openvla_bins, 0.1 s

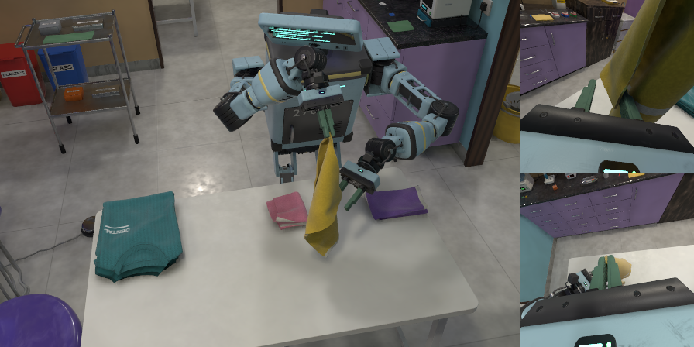R 185 -109 1356, 23 97 -11, -96 21 -18, 4. L 237 84 1483, -62 75 -24, -73 -43 54, 40. Base. Camera 2172, -5 -76 -65

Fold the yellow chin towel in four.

128 128 128 128 128 128 0 126 129 127 128 128 128 93 128 128 128
